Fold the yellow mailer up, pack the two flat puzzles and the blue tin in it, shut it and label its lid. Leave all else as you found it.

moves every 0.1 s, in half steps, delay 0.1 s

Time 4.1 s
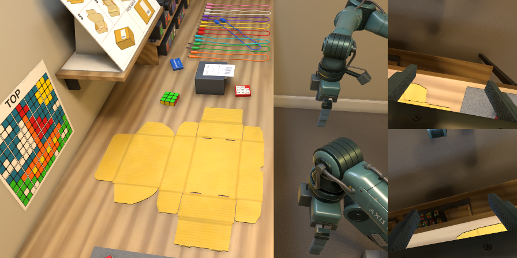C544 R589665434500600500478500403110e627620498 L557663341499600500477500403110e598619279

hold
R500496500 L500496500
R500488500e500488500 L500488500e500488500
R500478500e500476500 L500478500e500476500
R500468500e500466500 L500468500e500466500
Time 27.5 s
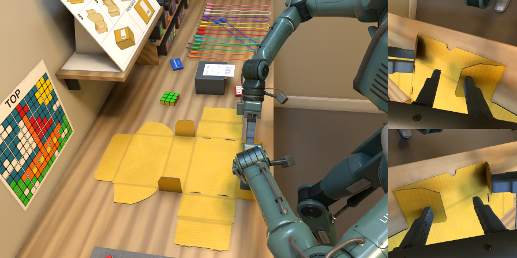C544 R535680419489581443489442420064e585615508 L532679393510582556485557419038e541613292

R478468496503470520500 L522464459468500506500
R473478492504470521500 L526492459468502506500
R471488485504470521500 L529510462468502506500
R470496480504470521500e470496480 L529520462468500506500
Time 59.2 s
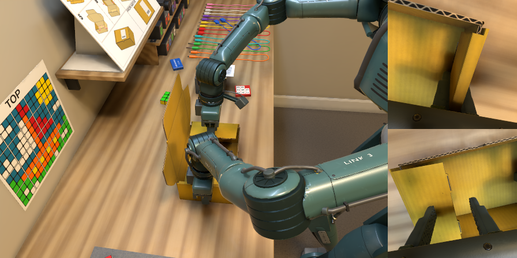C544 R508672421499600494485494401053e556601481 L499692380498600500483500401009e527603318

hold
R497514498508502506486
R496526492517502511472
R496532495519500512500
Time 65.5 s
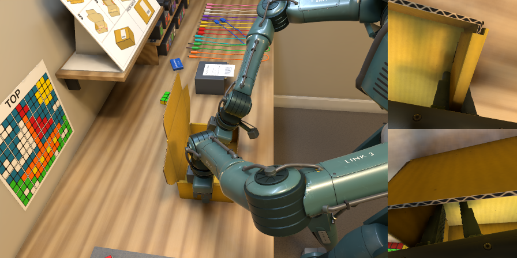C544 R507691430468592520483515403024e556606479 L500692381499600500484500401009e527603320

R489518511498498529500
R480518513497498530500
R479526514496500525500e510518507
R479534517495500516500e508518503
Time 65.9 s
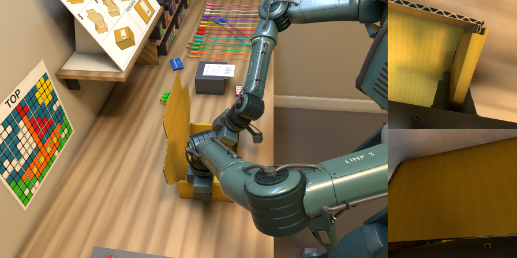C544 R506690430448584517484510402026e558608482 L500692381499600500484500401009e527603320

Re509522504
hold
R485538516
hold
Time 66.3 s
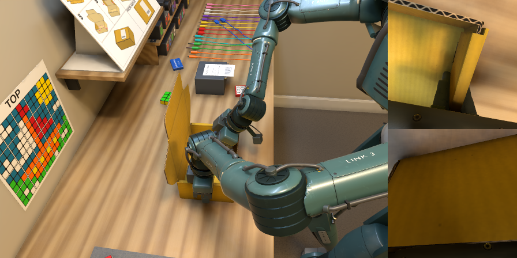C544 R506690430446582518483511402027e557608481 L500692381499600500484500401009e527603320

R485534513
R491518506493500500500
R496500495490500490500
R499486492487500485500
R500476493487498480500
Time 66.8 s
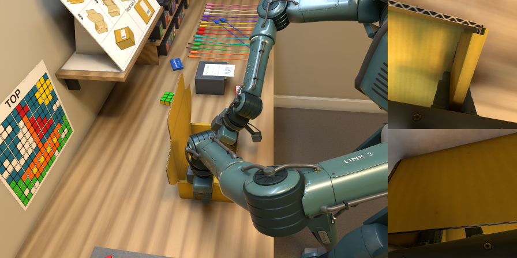C544 R506690429452586517483510402027e557607481 L500692381499600500484500401009e527603320

R502474494488498476500
R501474496489500474500e494472501
R501476496491500473500
R502476494492500474500
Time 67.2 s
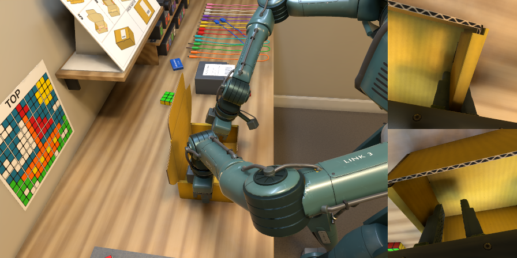C544 R507683428470595509485504401027e557601483 L500692381499600500484500401009e527603320

R501486496495500484500
hold
hold
hold
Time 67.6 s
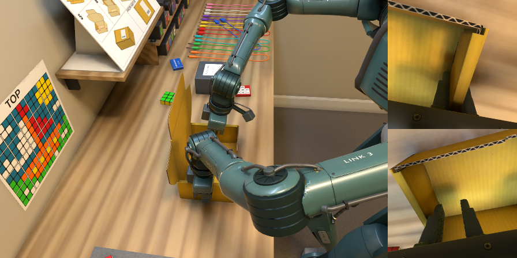C544 R507681427480598506485503401027e556599483 L500692381499600500484500401009e527603320

hold
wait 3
R505462504495500496500 L500518500501500498517
R513422510492500494500 L500512500
R528418526494502491500e523454543 L500474503
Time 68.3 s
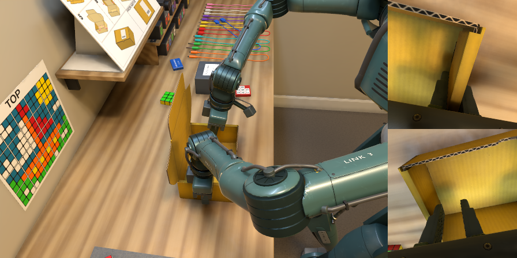C544 R508675428481598504485501401027e557598484 L499692380499600500484500401018e527603319

R546438542496506489500e531456549 L503430502
R560462556497514490500e545474560 L501400498500500500500
R571486565497518490500e556490565 L509402492
R573498569496520492500 L527420475500502497500
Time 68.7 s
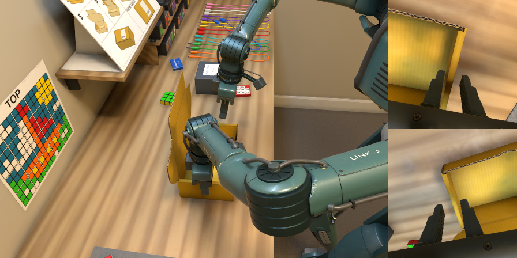C544 R519663438488599502478499402027e565589496 L500676380499600500484500401026e526596316

R573500569498522493500 L551442456
R573496569499522494500 L565462441
R575498567498520493540 L573478435500502500500e532478429
R573498569499520492540 L575486434e536482430
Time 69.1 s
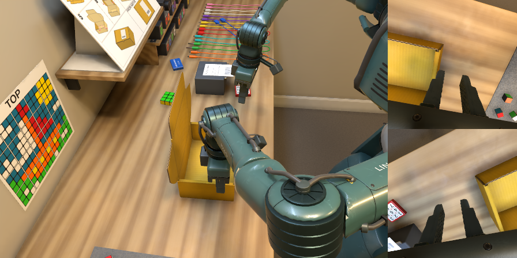C544 R536662453493600501462498407027e581589510 L512664370500600501483501401026e530588303

R573498569499522492540 L575488434498502499500e541488430
R575498567498522493540 L577488433498502499500
R568498562498518493540 L570488438
R542500537499510494533 L544494463
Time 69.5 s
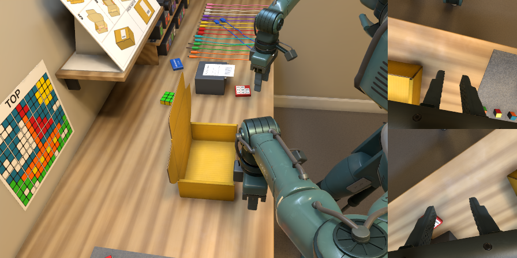C544 R550661467498600500449499414054e602588520 L527661357500600500481500402026e540585286

R511502511
R499502502
R497500500500500500500
R500500500
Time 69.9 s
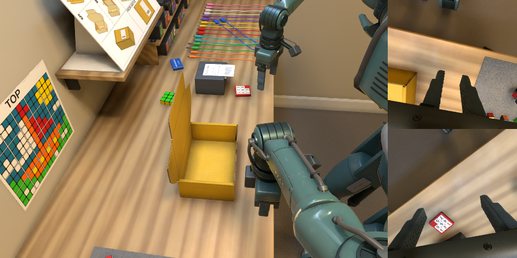C544 R555661472500600500445500416087e609588522 L532661352500600500481500402026e544585281

L500500500
hold
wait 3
R500498500 L500498500
hold
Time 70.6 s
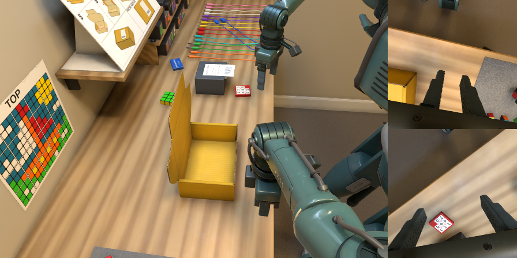C544 R556661472500600499445499416087e609588522 L532660352500600500481500402026e544585281

R500498500
hold
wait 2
B499497506
B498491517
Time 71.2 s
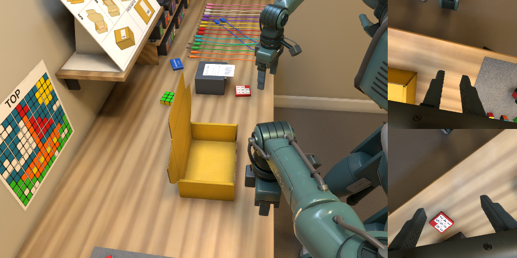C544 R556661472500600499445499416087e609588522 L532660353500600500481500402026e544585281

B498484530
L502500501 B497478541
B496474550
B496470557
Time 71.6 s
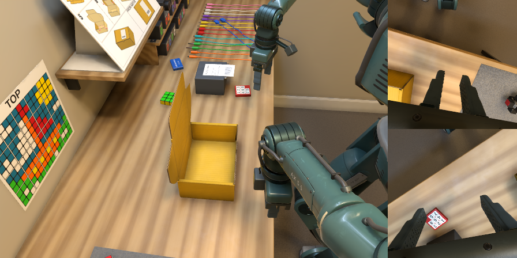C544 R552661472500600499451499413087e600588526 L536660351500600500488500401026e555585281

B496467563
B496466566
B496466565
B496467562
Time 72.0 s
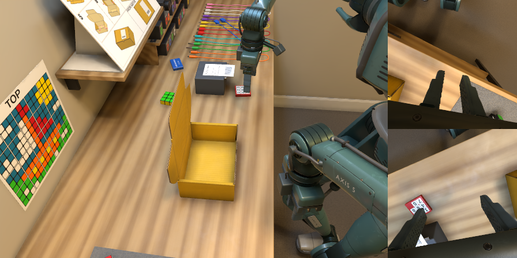C544 R540661470500600499470499405087e578588533 L550660349500600500509500400026e581585283

B496470558
B497473552
B497478543
B498484532
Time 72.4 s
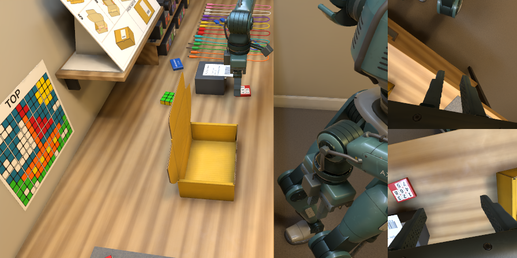C544 R531661467500600499486499401087e556588535 L561660349500600500525500403026e604585290

B498490521
hold
hold
hold
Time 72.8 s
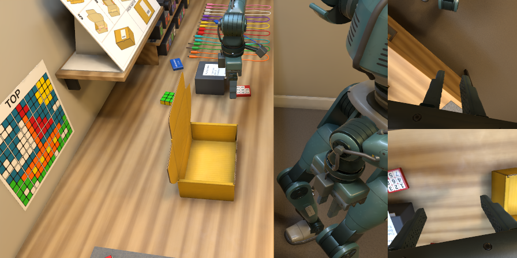C544 R526661464500600499495499400087e548588535 L567660350500600500534500406026e613585294

hold
hold
R462504526501506506500
R426508551500514510500
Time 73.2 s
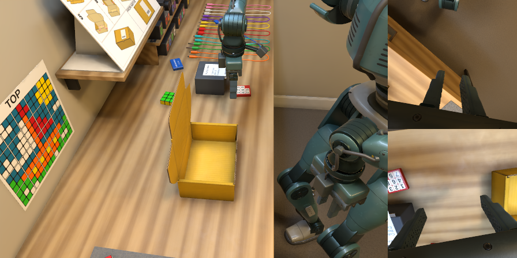C544 R527661464500600499495499400087e548588534 L567660349500600500533500406026e612585294

R412510559500516510500
R412512556501516511500
R409514554503516512500
R408514551504514511500
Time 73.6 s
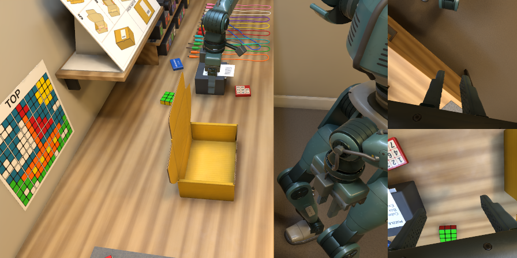C544 R509663476493600500484499401087e552589537 L567660350500600500533500406026e612585294

R410516549504514511500
R408516548503516512500e478498483
R408520548503516512500
R416522544503514510500
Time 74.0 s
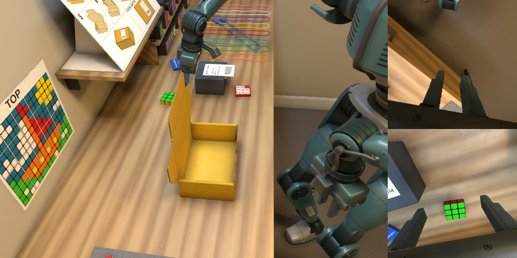C544 R488667487485599504472500404087e548589535 L567660350500600500533500406026e612585294

R451516528502508507500
R484504508
hold
R501500498500500500500
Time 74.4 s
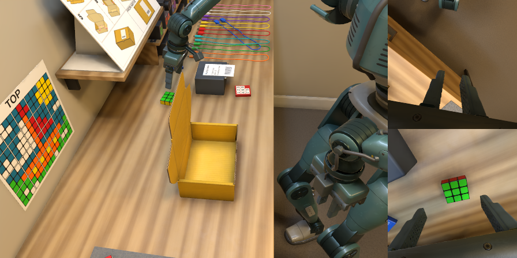C544 R477670494480598507466500406087e545591531 L567660350500600500533500406026e612585294

hold
R498506499500500500492
R490538497
R481572498
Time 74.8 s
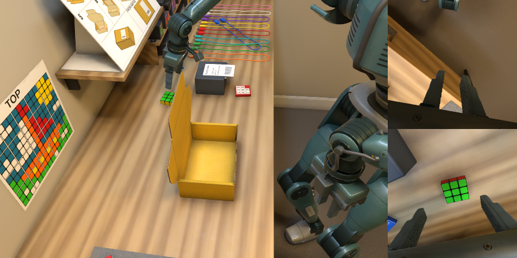C544 R477670494480598507466500406087e544591531 L567660350500600500533500406026e612585294

R480582500
R483574499
R487556500
R492538501
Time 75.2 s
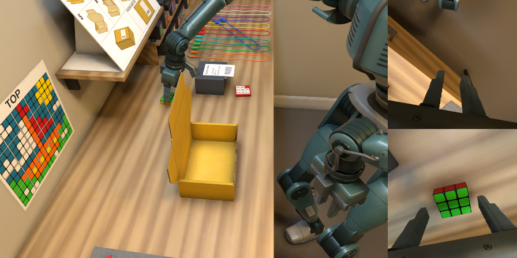C544 R472687493481598507466500406079e539597525 L567660350500600500533500406026e612585294

R496518502e493502490
R499504502
hold
R500500500500500500471
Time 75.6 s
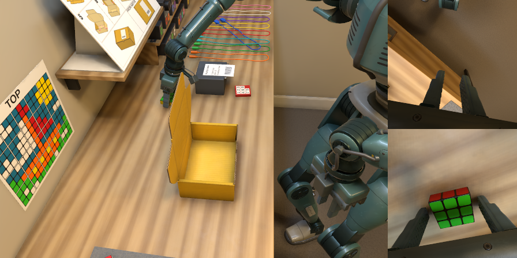C544 R471692494480598507466500406079e538599522 L567660350500600500533500406026e612584294

R500500500
hold
hold
hold
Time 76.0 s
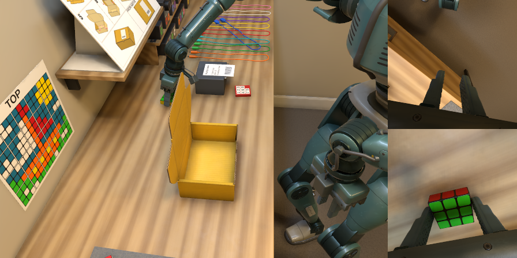C544 R471692493480598507466500406062e538599522 L567660350500600500533500406026e612584294

hold
R501496498
R507470498
R511440496
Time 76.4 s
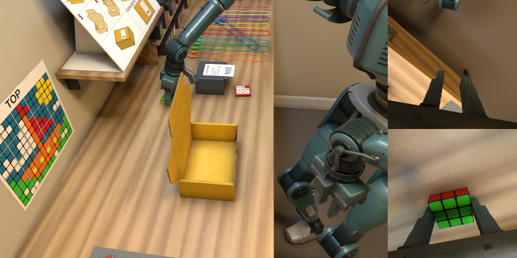C544 R472691493481598507466500406056e538599522 L567660350500600500533500406026e612584294

R516418495
R522408491
R536418480498498499500
R554436466497494500500
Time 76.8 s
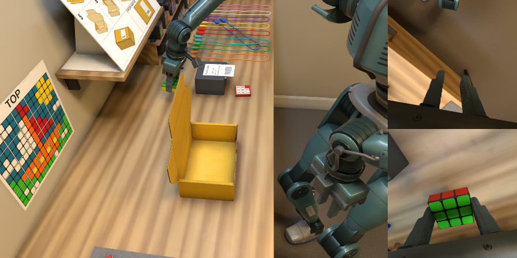C544 R475675492480598507466500406056e542592529 L567660350500600500533500406026e612584294

R567454455499492502500
R574466446496490502500
R578474441496490502500
R579478440497492500500e507492508
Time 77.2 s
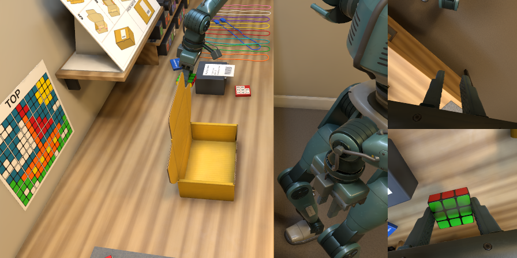C544 R491663481478597503473496404056e549589535 L567660350500600500533500406026e612584294

R574488433499494502500e491492496
R566496424500494500500e474498478
R552504416501494498500e453500456
R535510408501494498500
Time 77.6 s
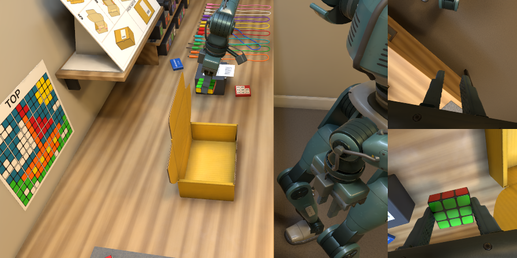C544 R507660465477597501478496403056e547588534 L567660350500600500533500406026e612585294

R517514402502496497500
R503514401502496497500
R491512400501494498500
R480510401501496498500e450502404
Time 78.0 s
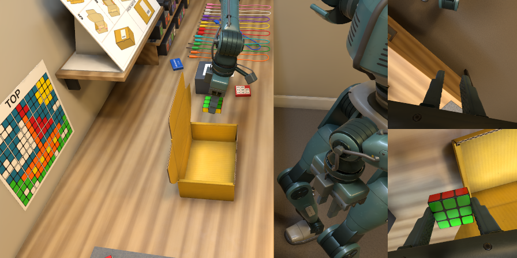C544 R510663444478598503481499402056e533590517 L567660349500600500533500406026e612585294

R473508404501496498500
R470506411501496498500
R480504447
R495502484
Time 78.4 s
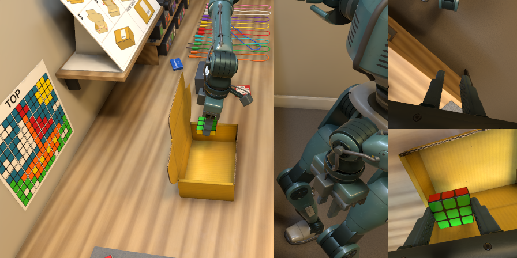C544 R504665423480598504484500401056e524591495 L567660349500600500533500406026e612585294

R500500500499498502500
hold
R499508502
R492544504
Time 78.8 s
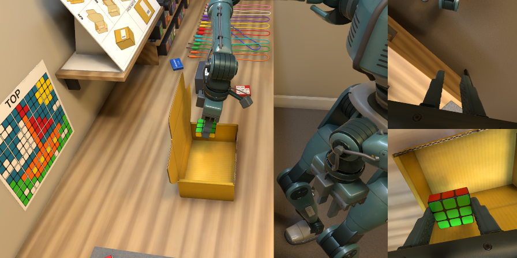C544 R504665423479598503485500401056e523591493 L567660350500600500533500406026e612585294

R485582506
R484596505e502544484
R483590502e502536481
R486568502
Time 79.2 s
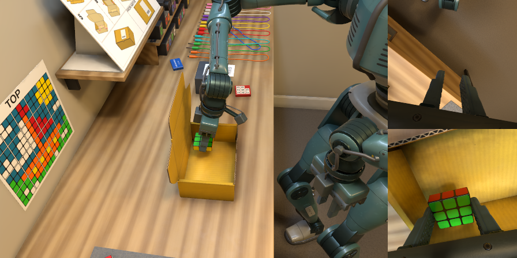C544 R501682424480598503484500401056e523599491 L566660350500600500533500406026e612585294

R490546503500498500511
R496520502
R500504500
hold
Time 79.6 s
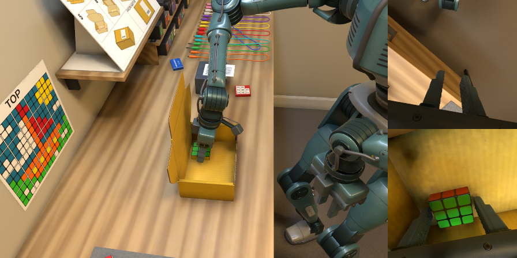C544 R499691424480598503485500401067e524604489 L567660350500600500533500406026e612585294

R501494498
R508456499
R517416498
R521398499
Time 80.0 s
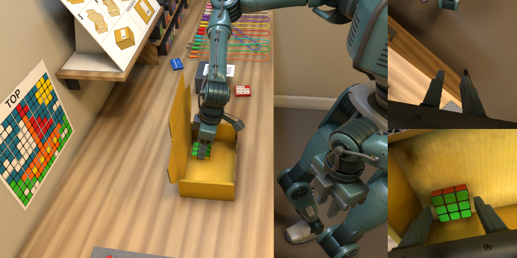C544 R500687424480598503485500401067e524602490 L566660350500600500533500406026e612585294

R522402507e501450526
R526430538500498503500e509456547
R532462570500496503538
R528486592500494503500
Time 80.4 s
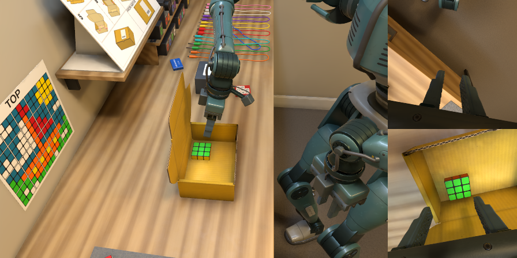C544 R506666429478597503487500401067e524592498 L567661349500600500533500406026e612585294

R519496600501492506500
R511500604500492507500
R502498602500492507500
R495496602501492506500e573492589
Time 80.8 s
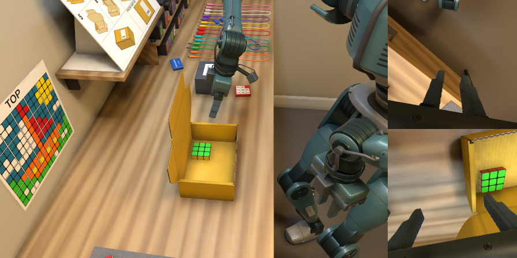C544 R510665452473596500492498400101e535590520 L567660350500600500533500406026e612585294

R489496603501492506500e579490581
R485494602501492508500
R482492602501492508500
R481492601500494507500
